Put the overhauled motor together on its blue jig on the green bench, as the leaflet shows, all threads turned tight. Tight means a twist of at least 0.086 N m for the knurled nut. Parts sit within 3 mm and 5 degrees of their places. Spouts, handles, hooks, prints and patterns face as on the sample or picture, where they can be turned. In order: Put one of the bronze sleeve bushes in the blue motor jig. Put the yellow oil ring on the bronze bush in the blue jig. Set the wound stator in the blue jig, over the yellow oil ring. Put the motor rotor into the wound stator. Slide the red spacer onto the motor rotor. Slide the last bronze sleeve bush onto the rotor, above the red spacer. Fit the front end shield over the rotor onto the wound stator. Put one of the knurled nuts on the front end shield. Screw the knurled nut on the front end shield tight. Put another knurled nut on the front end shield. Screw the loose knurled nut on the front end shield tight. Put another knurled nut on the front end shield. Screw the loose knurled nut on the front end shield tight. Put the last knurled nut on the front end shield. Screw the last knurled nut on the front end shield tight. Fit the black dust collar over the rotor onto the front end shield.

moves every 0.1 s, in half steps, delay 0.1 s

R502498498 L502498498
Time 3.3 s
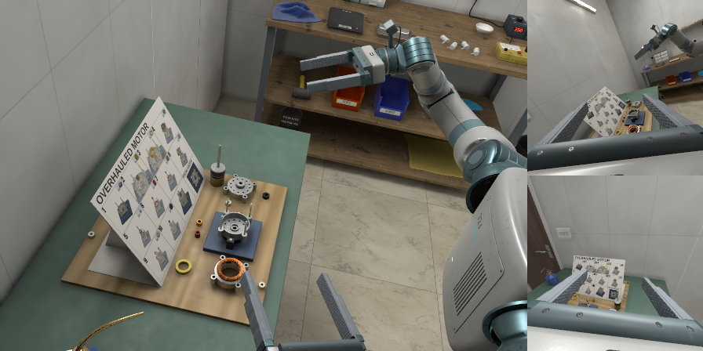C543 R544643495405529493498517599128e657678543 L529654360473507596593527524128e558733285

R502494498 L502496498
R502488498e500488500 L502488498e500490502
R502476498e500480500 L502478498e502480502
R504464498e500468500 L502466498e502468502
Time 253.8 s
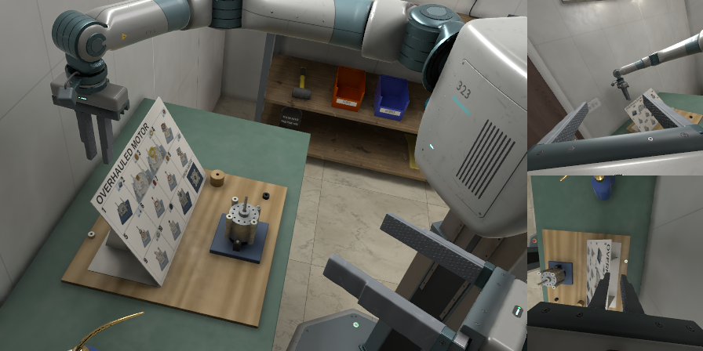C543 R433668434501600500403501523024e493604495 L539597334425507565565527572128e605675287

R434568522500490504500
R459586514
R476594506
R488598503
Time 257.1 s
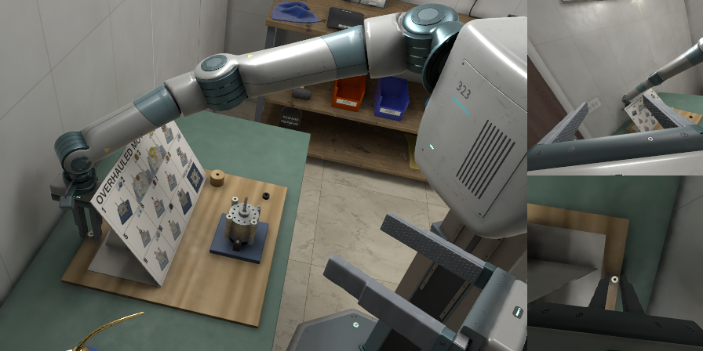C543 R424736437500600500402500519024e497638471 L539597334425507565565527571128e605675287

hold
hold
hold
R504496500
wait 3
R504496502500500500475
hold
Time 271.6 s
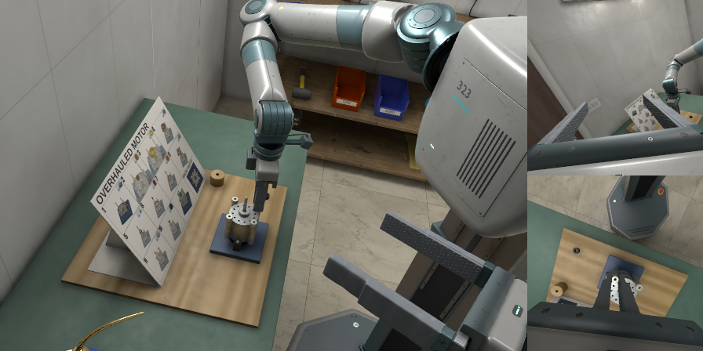C543 R525711450500600500480500402015e520631533 L539597334425507565565527571128e605675288

R504498498500650500500
R504498498500650500500
R502498498500650500500e512522501
R502498498500650500500
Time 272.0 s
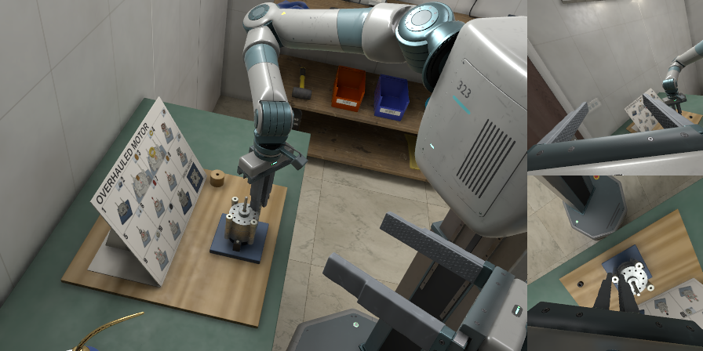C543 R525711450500600500412500453015e523635534 L539597334425507565565527571128e605675288

R502498498500650502500
R502498498500650502500
R502498498500650502500
R502498498498650500500e516524501
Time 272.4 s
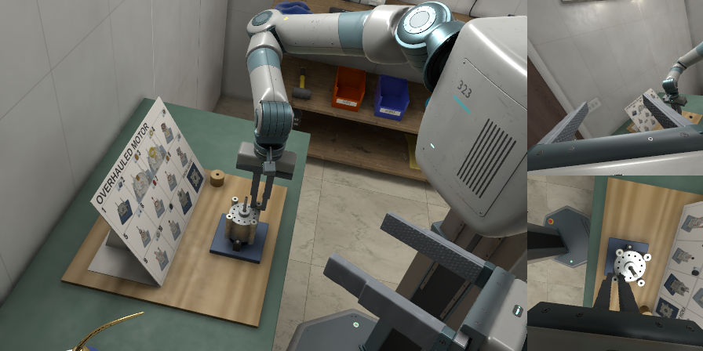C543 R525711450500600501408500538015e526640534 L539597334425507565565527571128e605675288

R500498498498652502500
R500498498500652502500
R500498498500650502500
R500498498500650502500
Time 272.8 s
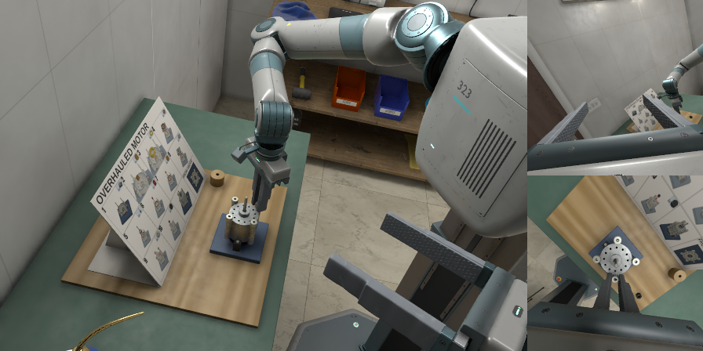C543 R525711450500600500472500596015e529645534 L539597334425507565565527571128e605675288

R500498498500650502500e518530496
R500498498500650502500
R500498500500650502500
R500498500500624502500
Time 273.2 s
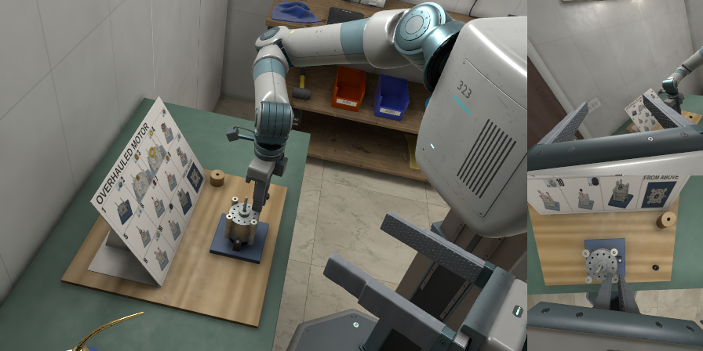C543 R525711450500600500556500583015e532650534 L539597334425507565565527571128e605675288

R500498500500578502500
hold
hold
hold
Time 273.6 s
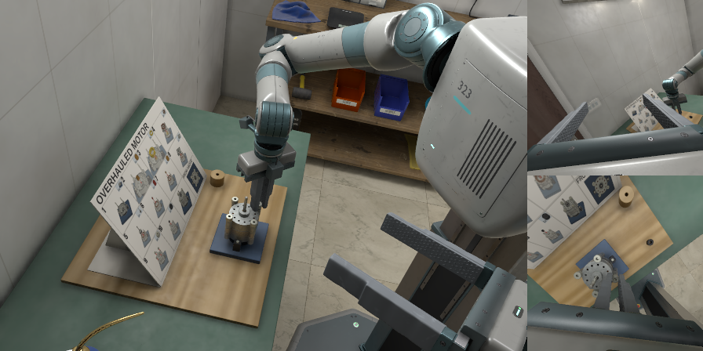C543 R525711450500600500586500550015e534653533 L539597334425507565565527571128e605675288

R500498500500500500500
hold
hold
R500498500500450500508
R500498500500402500500
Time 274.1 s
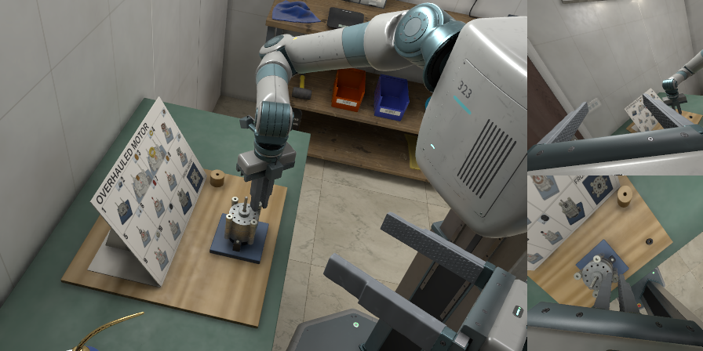C543 R525711450500600500584500555017e534653533 L539597334425507565565527571128e605675288

R500498500500364500500e472462505
R504498502500352500500
R504498502500350500500
R504498502500350500500
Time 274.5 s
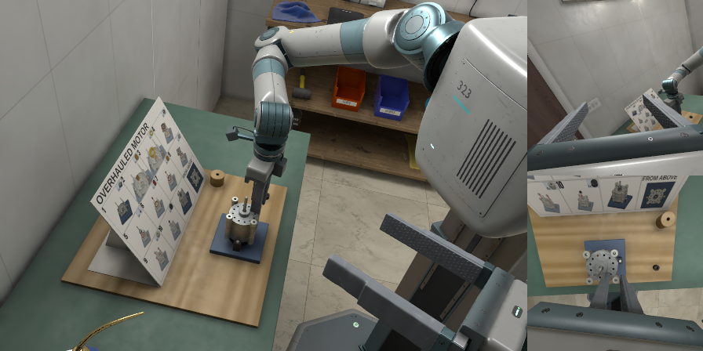C543 R525711450500600501517499599023e530647534 L539597334425507565565527571128e605675288

R504498500500350500500
R502498500500350500500
R502498500500350500500e478466502
R502498502500350498500
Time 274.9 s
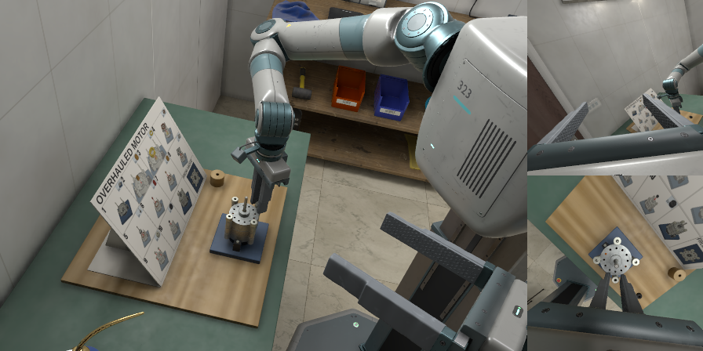C543 R525711449500600500434499576023e527642534 L539597334425507565565527571128e605675288

R502498502500350498500
R502498500500350498500
R502498500500350500500
R502498500500350500500
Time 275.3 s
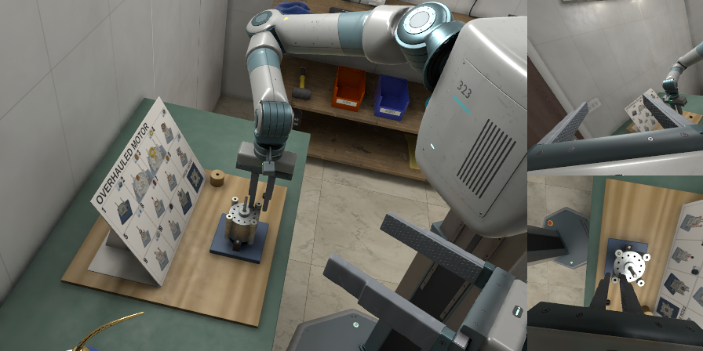C543 R525711450500600500400500497023e524637534 L539597334425507565565527571128e605675288

R502498500500350500500e482472496
R502500500500348500500
R502498502500348500500
R502498500500350498500
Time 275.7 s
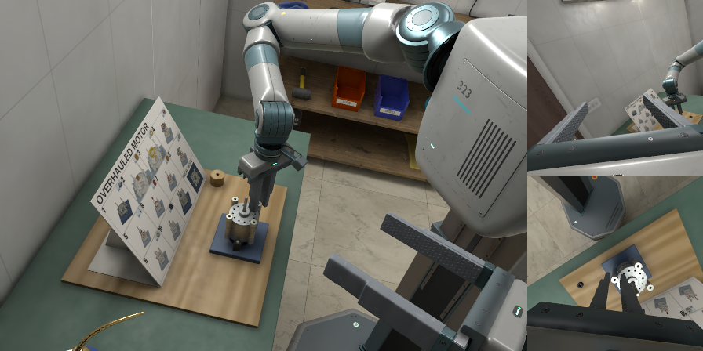C543 R525711449500600500439500421023e521633533 L539597334425507565565527571128e605675288

R502498500500350500500
R502498500500350500500e481472492
R502498502500350500500
R502498500502350500500
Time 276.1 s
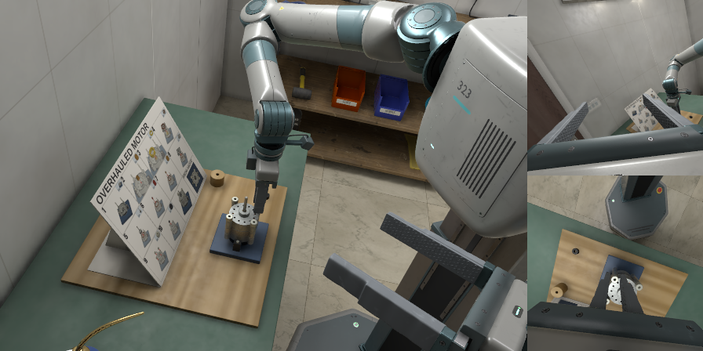C543 R525711450500600500523500403023e518628533 L539597334425507565565527571128e605675288

R504498500502350500500
R504500500500358500500
R502498500500398500500
R502498502500446500500
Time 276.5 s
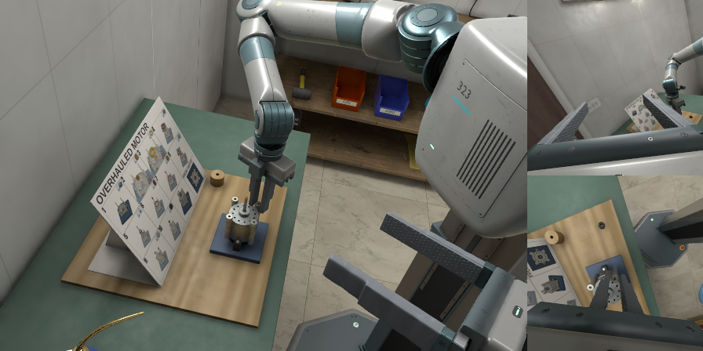C543 R525711449500600500586500449023e516625532 L539597334425507565565527571128e605675287

hold
hold
hold
hold
R502500500500550500489e500502498
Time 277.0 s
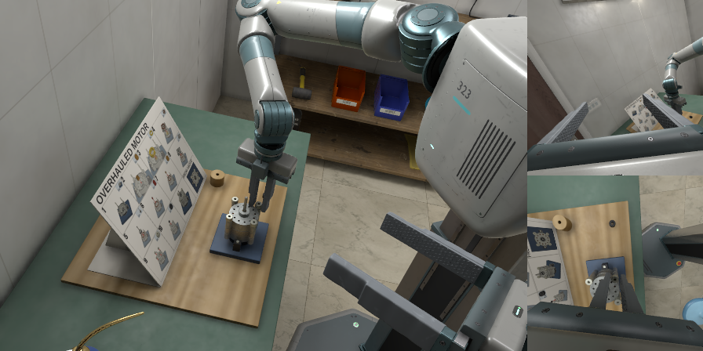C543 R525711450500600500590500456023e516625532 L539597334425507565565527571128e605675287

R502500500500598500500
R502498500500636500500
R502498500500646500500
R502498500500650500500
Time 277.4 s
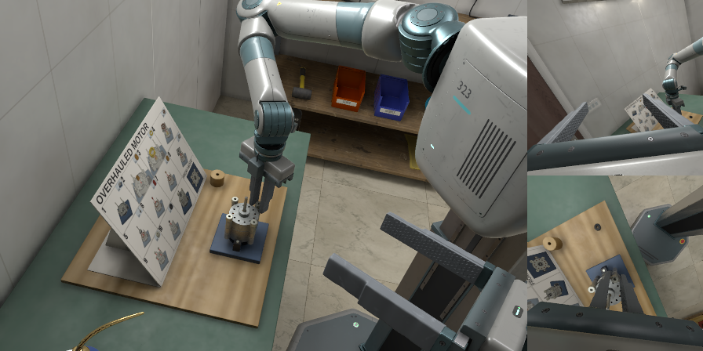C543 R525711450500600500554500416023e518627532 L539597334425507565565527571128e605675288

R502498500500650500500
R502498500500650502500
R502498500500650502500e512522503
R502498500500650502500
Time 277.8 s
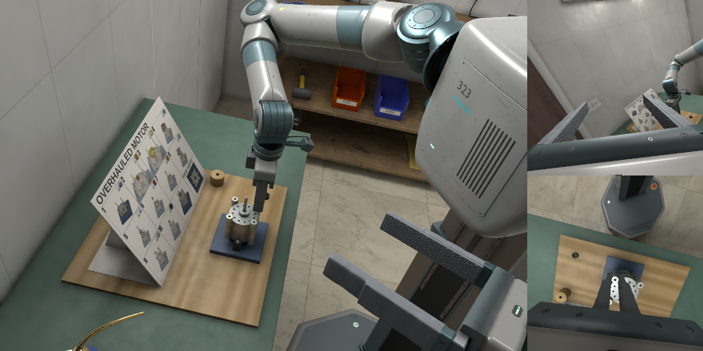C543 R525711450500600500470500405015e520632533 L539597334425507565565527571128e605675288

R502498500498650500500
R502498498498650500500
R502498498498650500500e514522505
R502498498500650500500
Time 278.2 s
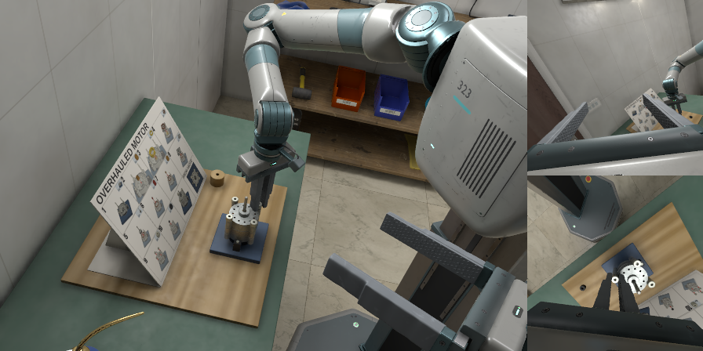C543 R525711450500600500407500463015e523636534 L539597334425507565565527571128e605675288

R502498498500650500500
R502498498500652502500
R502498500500652502500
R502498500500650502500e516526499
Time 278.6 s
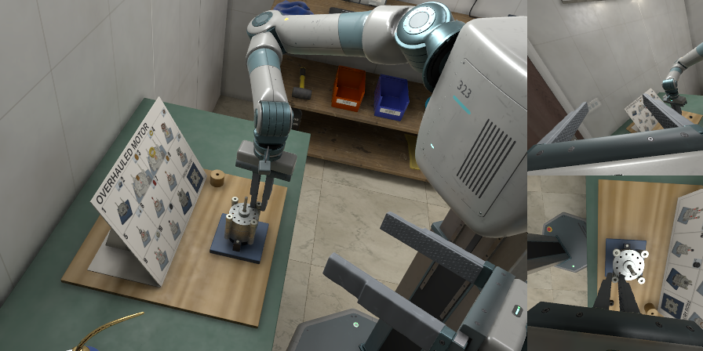C543 R525711450500600500413500549015e526640534 L539597334425507565565527571128e605675288

R502498500500650502500
R502498498500650502500
R502498498500650500500
R502498498500650500500e518530496
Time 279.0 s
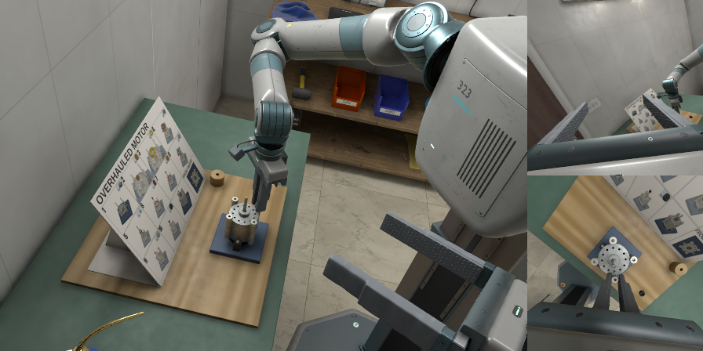C543 R525711450500600500482500598015e529645534 L539597334425507565565527571128e605675288

R502498500500650500500
R502498500500650502500
R502498500500642502500
R502498500500602502500
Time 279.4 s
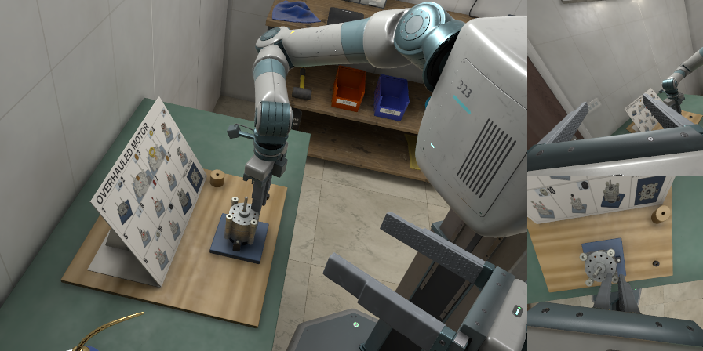C543 R525711450500600500565500576015e533651534 L539597334425507565565527571128e605675288

R502498500500554500500
hold
R502498500500504500500
hold
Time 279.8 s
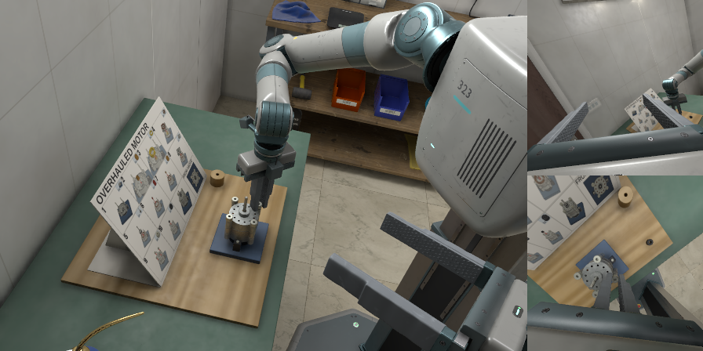C543 R525711450500600500586500550015e534653533 L539597334425507565565527571128e605675288

hold
R502498500500452500510
R502498500500402500507e478472504
R502498500500364500500
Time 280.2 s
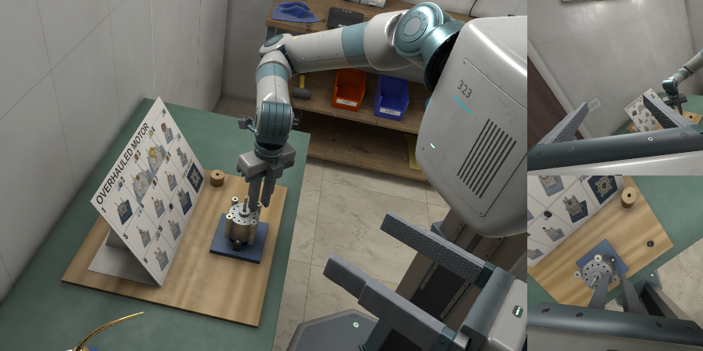C543 R525711450500600500573500568022e533651533 L539597334425507565565527571128e605675288

R502498500500352500500
R502498500500350500500
R502498502500350500500
R502498500500350498500e476464502
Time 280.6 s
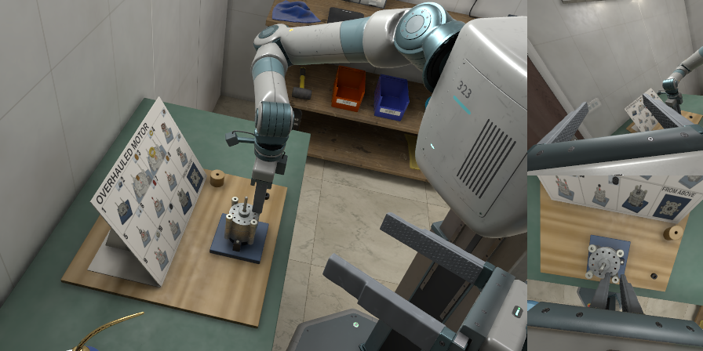C543 R525711449500600500495500600022e529646534 L539597334425507565565527571128e605675288

R502498500500350500500
R502498500500350500500
R502498500500350500500
R502498500500350500500
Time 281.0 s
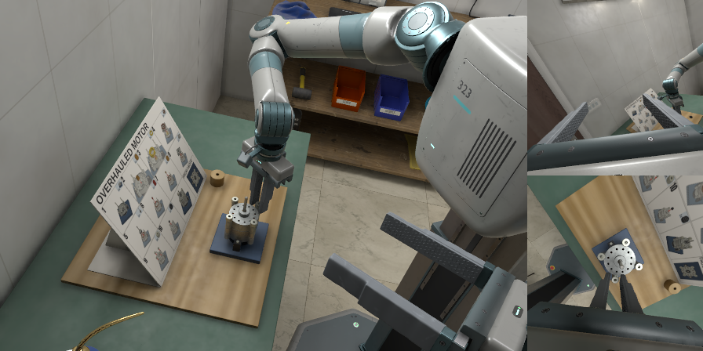C543 R525711449500600500419500559022e526640534 L539597334425507565565527571128e605675288

R502498500500350498500
R502498500500350498500e480470498
R502498502500350500500
R502498502500350500500
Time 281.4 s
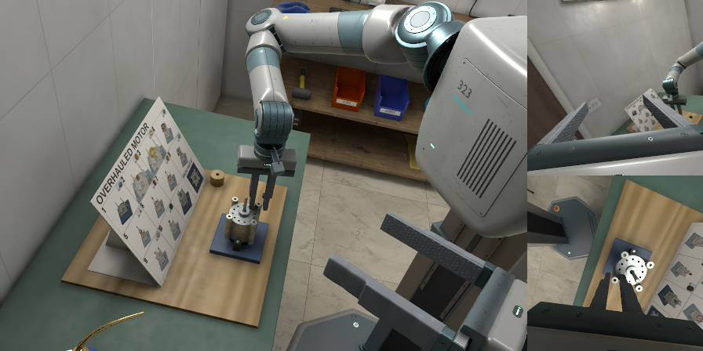C543 R525711449500600500403500475022e523636534 L539597334425507565565527571128e605675288

R502498502500350500500
R502498500500350500500e481472494
R502500500500350500500
R502498500500348500500
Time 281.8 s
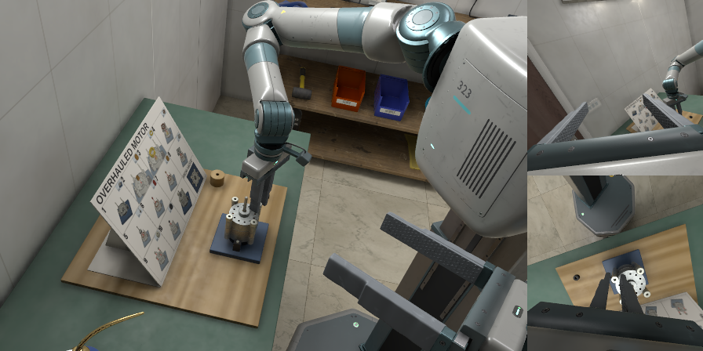C543 R525711450500600500457500409022e520631533 L539597334425507565565527571128e605675288

R502498500500348500500
R502498500502350500500
R504498500502350500500
R504498500502350500500e481474490
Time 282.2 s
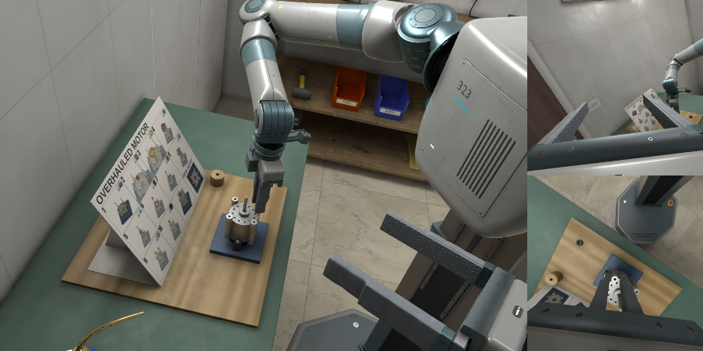C543 R525711449500600500543500410022e518628532 L539597334425507565565527571128e605675288

R502498500500358500500
R500498500500398500500
hold
R502498502500482500500
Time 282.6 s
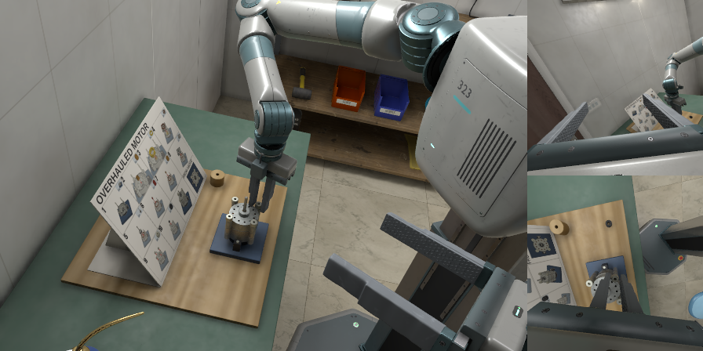C543 R525711449500600500589500455022e516624531 L539597334425507565565527571128e605675288

hold
hold
hold
R502500500500550500489
R502500500500598500500
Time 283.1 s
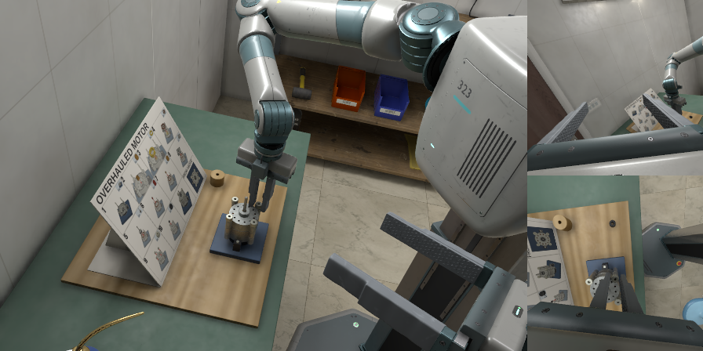C543 R525711450500600500590500456022e516624532 L539597334425507565565527571128e605675288

R502500500500636500500
R502500500500648500500e510522503
R502500500500650500500
R504498500500650500500
